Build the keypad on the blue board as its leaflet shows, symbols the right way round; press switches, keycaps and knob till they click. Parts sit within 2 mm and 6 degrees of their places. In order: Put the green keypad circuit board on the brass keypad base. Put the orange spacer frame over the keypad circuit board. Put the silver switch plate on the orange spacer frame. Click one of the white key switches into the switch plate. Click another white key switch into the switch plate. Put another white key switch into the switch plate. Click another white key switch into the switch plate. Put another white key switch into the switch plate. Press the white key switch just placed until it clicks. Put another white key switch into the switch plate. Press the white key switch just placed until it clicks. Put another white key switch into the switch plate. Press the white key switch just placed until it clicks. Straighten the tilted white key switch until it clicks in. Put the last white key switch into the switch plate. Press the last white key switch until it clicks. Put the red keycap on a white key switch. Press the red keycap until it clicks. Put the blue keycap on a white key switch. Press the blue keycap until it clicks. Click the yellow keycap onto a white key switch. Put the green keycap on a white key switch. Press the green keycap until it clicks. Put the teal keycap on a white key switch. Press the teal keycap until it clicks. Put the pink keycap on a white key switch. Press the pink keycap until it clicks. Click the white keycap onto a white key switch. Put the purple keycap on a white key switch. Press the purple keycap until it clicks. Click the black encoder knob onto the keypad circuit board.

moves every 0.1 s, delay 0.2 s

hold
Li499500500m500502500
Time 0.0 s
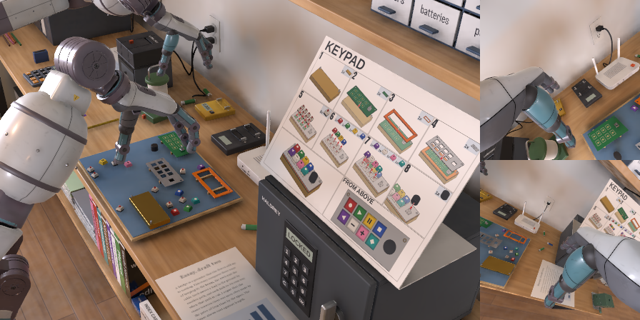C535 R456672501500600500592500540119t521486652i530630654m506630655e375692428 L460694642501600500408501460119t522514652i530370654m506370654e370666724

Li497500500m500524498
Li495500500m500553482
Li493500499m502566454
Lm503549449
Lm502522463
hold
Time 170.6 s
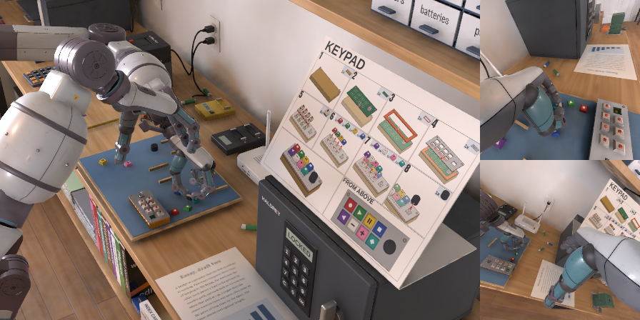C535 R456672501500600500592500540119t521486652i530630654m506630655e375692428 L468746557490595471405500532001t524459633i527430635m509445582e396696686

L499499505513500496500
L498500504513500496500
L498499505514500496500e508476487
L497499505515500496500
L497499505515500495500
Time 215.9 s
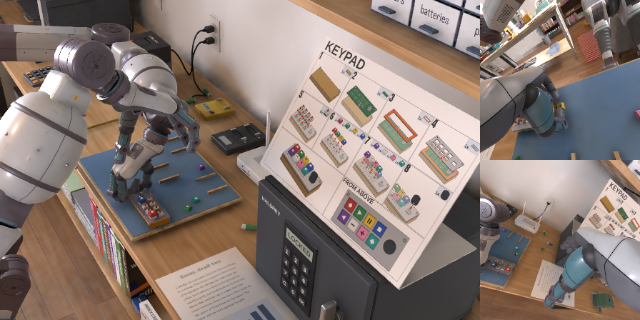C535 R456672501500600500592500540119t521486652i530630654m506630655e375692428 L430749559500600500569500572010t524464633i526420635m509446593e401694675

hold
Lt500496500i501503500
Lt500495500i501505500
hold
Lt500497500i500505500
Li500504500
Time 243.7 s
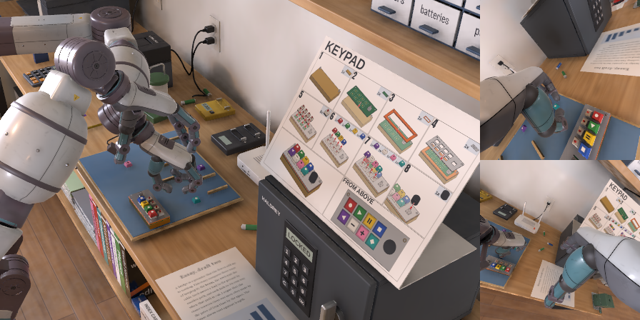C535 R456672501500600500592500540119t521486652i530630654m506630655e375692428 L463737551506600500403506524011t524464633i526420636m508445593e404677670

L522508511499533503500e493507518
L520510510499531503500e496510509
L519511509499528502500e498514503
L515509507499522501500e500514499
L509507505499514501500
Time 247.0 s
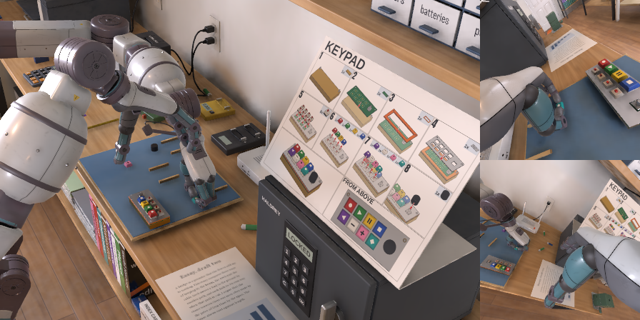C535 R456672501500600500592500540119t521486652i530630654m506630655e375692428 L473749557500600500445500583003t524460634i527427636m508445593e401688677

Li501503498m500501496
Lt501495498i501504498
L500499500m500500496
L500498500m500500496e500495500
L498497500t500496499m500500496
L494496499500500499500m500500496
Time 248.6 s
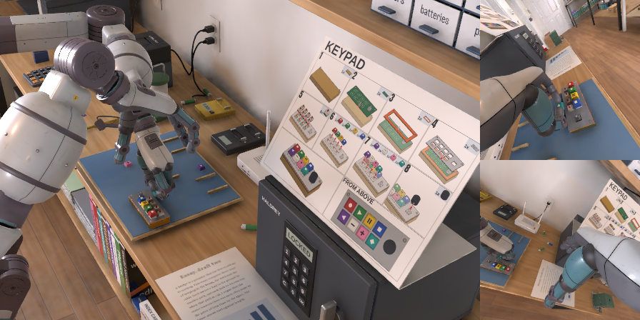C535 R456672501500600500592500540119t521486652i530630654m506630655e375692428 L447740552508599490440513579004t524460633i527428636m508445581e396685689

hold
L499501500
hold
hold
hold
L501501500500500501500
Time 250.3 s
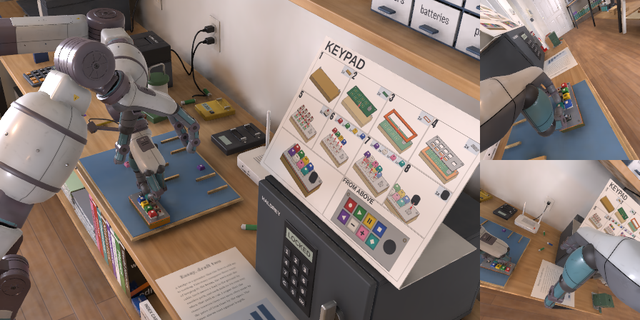C535 R456672501500600500592500540119t521486652i530630654m506630655e375692428 L443741551507599489439513578003t524460633i527428635m508445581e396687689

L500500500t500499500i500501500
L500499500t500501500i500499500
L500498500
L500497500t500502500i500498500
L500496500t500504500i499494500m500501505
L501496498i499494500m500500507
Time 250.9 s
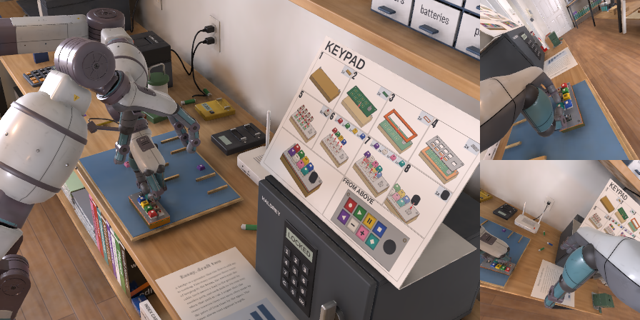C535 R456672501500600500592500540119t521486652i530630654m506630655e375692428 L443741551507599489439513578004t524460633i527427636m508445581e396687689

L503495496t500501500m500500508
L505495493m500500507
L507496491501500499500t501499500
L506498492m500500503e505494490
L504499495
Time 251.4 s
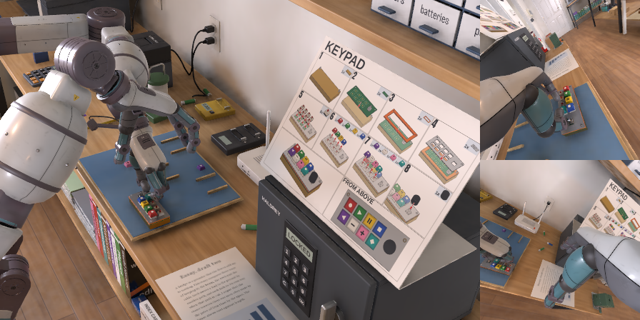C535 R456672501500600500592500540119t521486652i530630654m506630655e375692428 L445738548507599489439513578009t523463633i526421636m508446591e398686686

Lm500500501
hold
L500500500
hold
hold
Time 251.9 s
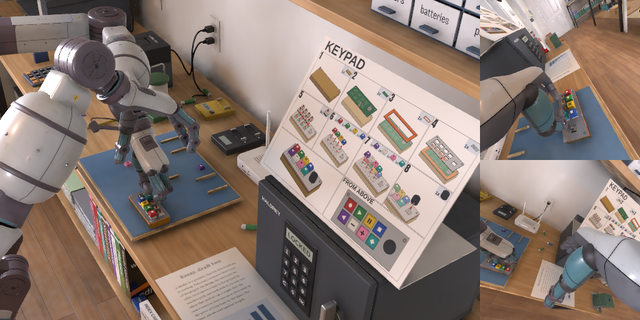C535 R456672501500600500592500540119t521486652i530630654m506630655e375692428 L446738547508599490439512578009t524463633i526421636m508446593e398684685

L500503500
L500505500
L500507500
L500508500
L500508500
L501508500t500501501
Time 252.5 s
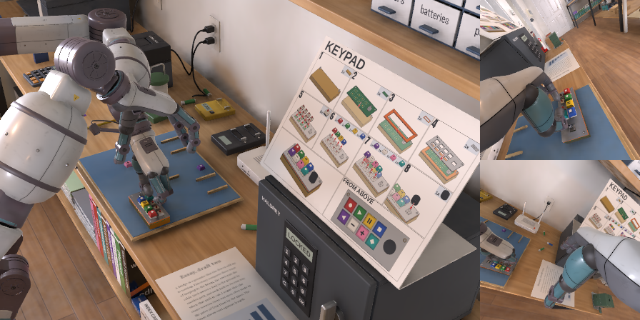C535 R456672501500600500592500540119t521486652i530630654m506630655e375692428 L446740547508599490439513578008t524462632i526421636m508446593e398686685

L501507499t500502502
L501507499
Lt500502503
hold
Lt500504504i500499500
L501504500
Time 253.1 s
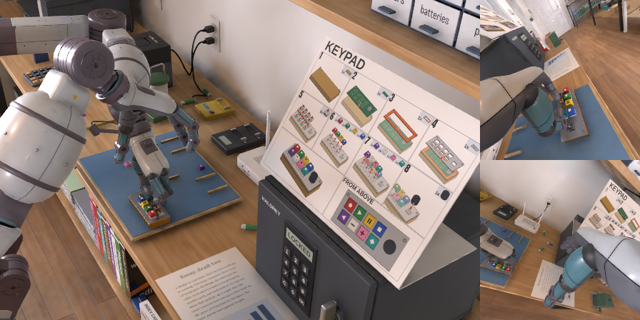C535 R455671501500600500592500540119t521486652i530630654m506630655e375692428 L446740547507599490439512578008t524462631i526421636m508446593e398686684

L501500500
L501497500t500505504
L500495501
L497495507
L494495514500499500500t500499499e494493514
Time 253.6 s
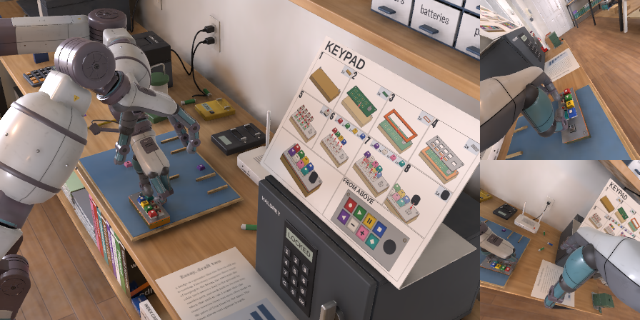C535 R456672501500600500592500540119t521486652i530630654m506630655e375692427 L447739546507599490439512578012t524465635i526420636m508446593e398686684

L489494527501498501500t500498498
L484494540502498502500t500497498
L480497551503498503500e476490542
L477501557504498503500t500499499e471489545
L476506560504498503500e466494546
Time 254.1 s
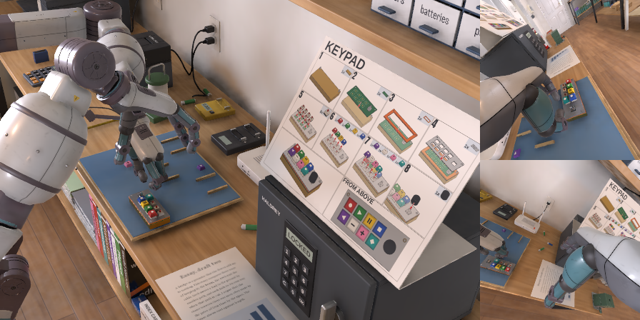C535 R456672501500600500592500540119t521486652i530630654m506630655e375692428 L441736560506600492437510577011t524464634i526420636m508446593e393683695

L476511559503498504500e462496547
L479513554503498504500
L482512546503498503500
L487510533503499503500
L492507520502499502500
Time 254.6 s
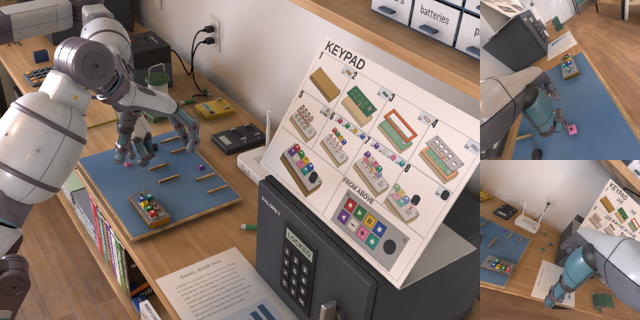C535 R456672501500600500592500540119t521486652i530630654m506630655e375692428 L429741591502600498433503575011t524464633i526420636m508446593e375681719

L497504509
L499502503
hold
hold
L499500499
L497500499
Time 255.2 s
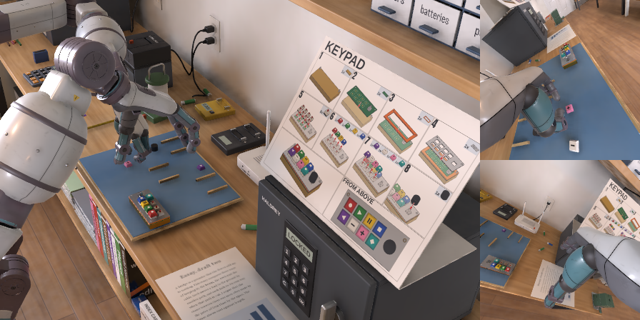C535 R456672501500600500592500540119t521486652i530630654m506630655e375692428 L426743599500600500432500574011t524464633i526420636m508446593e368682726

L495502498
L493503497e501499499
L494506497
L495508498
L497510499
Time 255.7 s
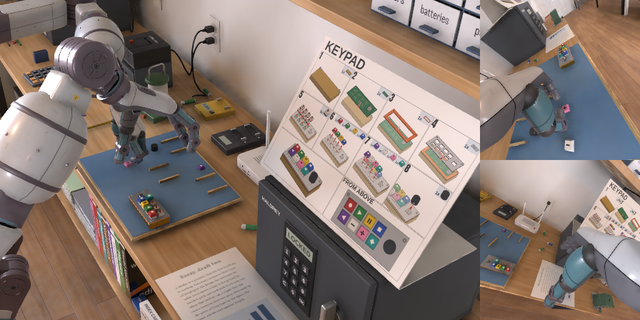C535 R456672501500600500592500540119t521486652i530630654m506630655e375692428 L423744598500600500432500574011t524464633i526420636m508446593e368682726

L499510500
L500508500
L500505500
hold
L500501500
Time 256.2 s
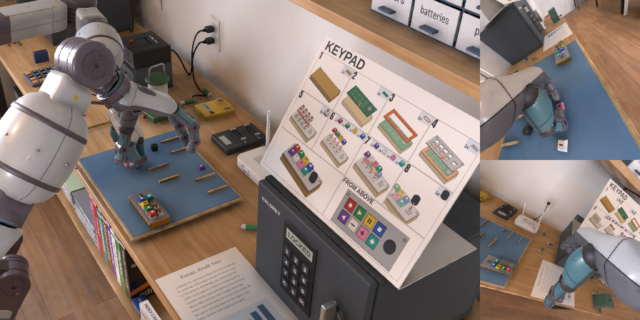C535 R456672501500600500592500540119t521486652i530630654m506630655e375692428 L423749597500600500432500574011t524464633i526420636m508446593e368685726

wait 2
Lt500499500i500502500
Lt500496500i500505500
Li500505500
Lt500496500i501506500
Li501506500
Lt500498500i501506500
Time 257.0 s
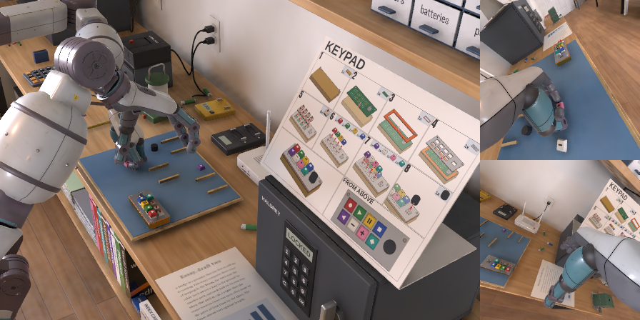C535 R456672501500600500592500540119t521486652i530630654m506630655e375692428 L423749597500600500432500574006t524461633i526424636m508446593e368685726

Lt500501499i500501499
Lt500499498i500503497m500500498
Lt500497498m500501496
L500499500t501496499i501504499
L500497500m500500496
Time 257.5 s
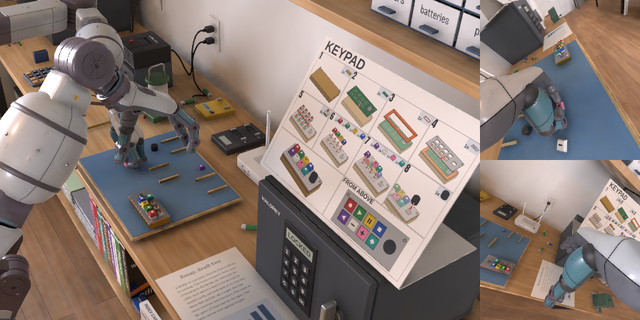C535 R456672501500600500592500540119t521486652i530630654m506630655e375692428 L423749597500600500432500574004t524461633i527428636m508446592e368685726

L502496497m500500496
L504496492i500504498m500500496
L507493484501501501500m500500496
L511490477e522489481
L515487469501501501500t500496498m500499497
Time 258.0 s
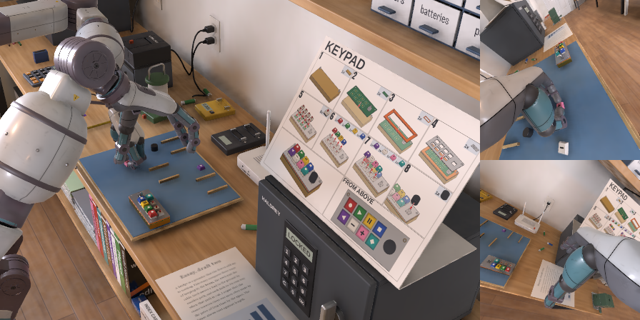C535 R456672501500600500592500540119t521486652i530630654m506630655e375692428 L423748596500600500432500574003t524460633i527428636m508446586e369685725

L518486462501502501500
L520486458501502501500e534490460
L521485456501502500500e533488457
L521486455501502500500e531490455
L521488455501502501500e528492456
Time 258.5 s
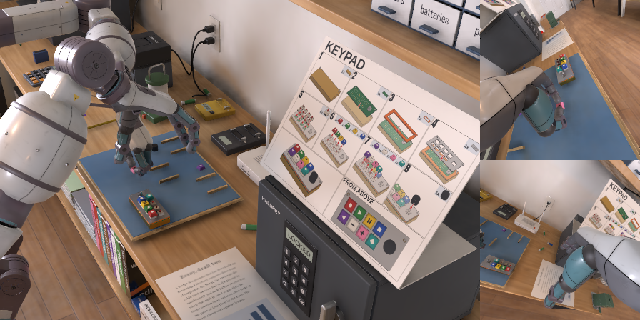C535 R456672501500600500592501540119t521486652i530630654m506630655e375692428 L432740576497600502435497576003t524461633i527428636m509445582e388678704

L521492457e525495455
L519497460501501500500e521498459
L515503467501502500500e516502465
L512506474e511504473
L509506483
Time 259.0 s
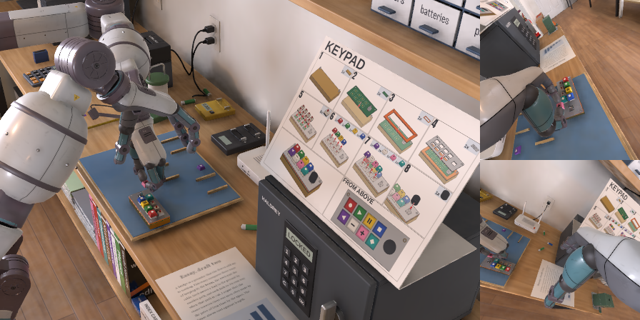C535 R456672501500600500592501540119t521486652i530630654m506630655e375692428 L442736555495600505437493578003t524461633i527428636m509445582e399675685

L505505490
L502502496
hold
L500500500
hold
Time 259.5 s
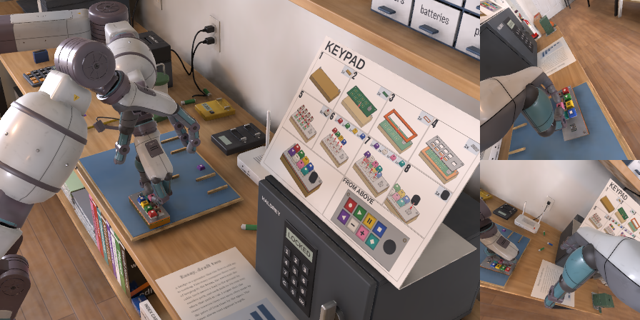C535 R456672501500600500592500540119t521486652i530630654m506630655e375692428 L446739546496600505438493578003t524461633i527428636m509445582e402677675

L500500500500501500500
L500501500
L501502499500502501500
L501503499
L501504499500501501500
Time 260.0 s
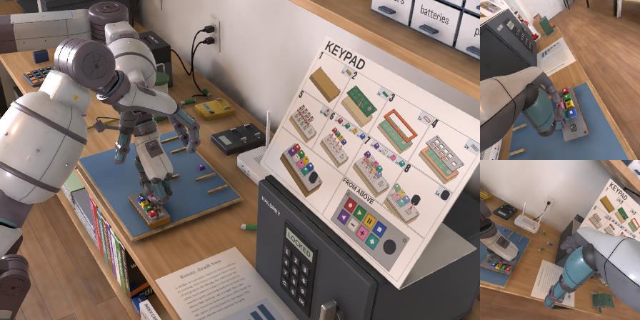C535 R456672501500600500592500540119t521486652i530630654m506630655e375692428 L446739546496600505439493579003t524461633i527428636m509445582e402677675

L500505500
L500505500
L500504500
L500503500
L500503500
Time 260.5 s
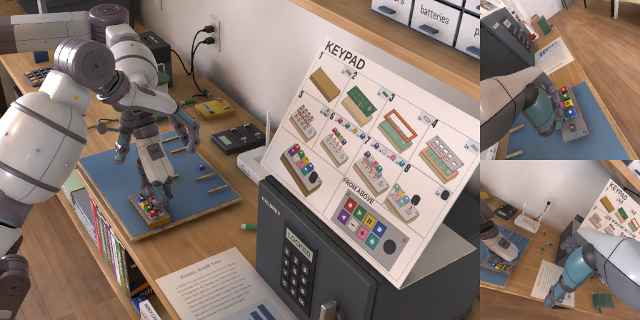C535 R456672501500600500592500540119t521486652i530630654m506630655e375692428 L446741546495600505440492580004t524461633i527428636m509445582e403679675

hold
hold
Lt500498500i500502499
L500502500t500500501i500501500
L500500500t500501500i500499500
L500499500
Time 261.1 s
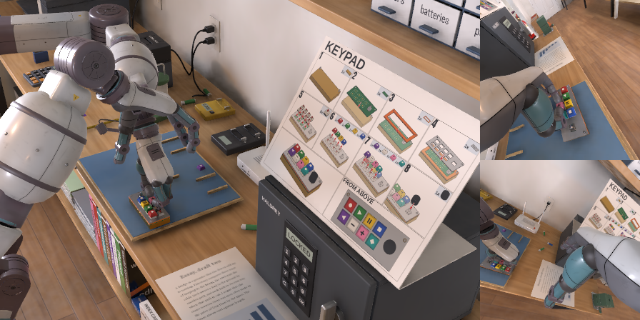C535 R456672501500600500592500540119t521486652i530630654m506630655e375692428 L446741546495600506440492580004t524460633i527428636m509445582e403679675

L500498500t500502500i500498500
L500497500t500503500i499496500m500500502
L501497499499500499500t500504500i499494499m500501506
L502496497498500499500t500502500m500500507
L504496495498500498500m500500507
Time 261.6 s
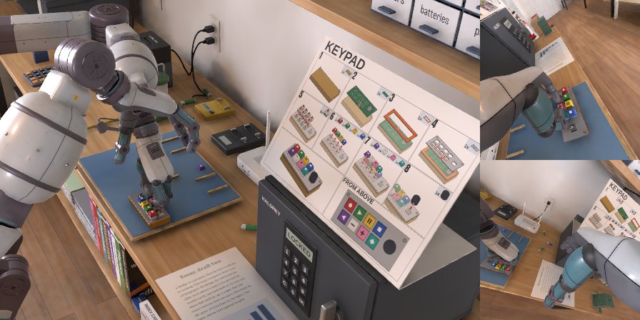C535 R456672501500600500592500540119t521486652i530630654m506630655e375692428 L446740546495600505440493580008t524463633i526425636m509445583e403679675

L505497493497500497500t500498501m500500505e501499498
L505499493497500497500m500500504
L503500495498500497500
L502500497
hold
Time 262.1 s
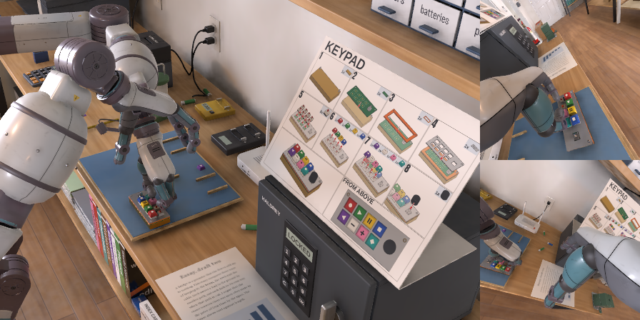C535 R456672501500600500592500540119t521486652i530630654m506630655e375692428 L449739543499600501440499580009t524463633i526421635m509446592e403679675

L500500500
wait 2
L500503500
L500505500
L500507500
L500507500
